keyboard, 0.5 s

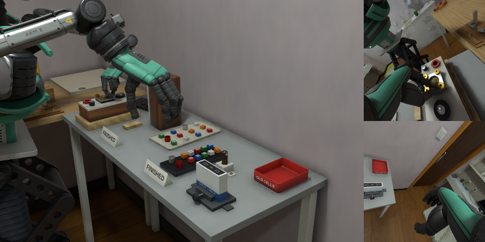R -67 302 767, 1 100 -1, 98 -1 -19, 60, tips 15 9 124, 21 84 125, 4 84 125, -12 85 122, -27 87 109. L -298 531 1575, -1 100 0, 68 1 74, 4, tips 26 -35 124, 25 -56 126, 6 -53 123, -10 -43 56, -22 -42 51. Base. Camera 645, -1 39 92, 100 3 0

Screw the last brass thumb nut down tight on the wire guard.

L> r10 s1 thumb 12 19 7 index 4 -15 5 middle 0 -5 2
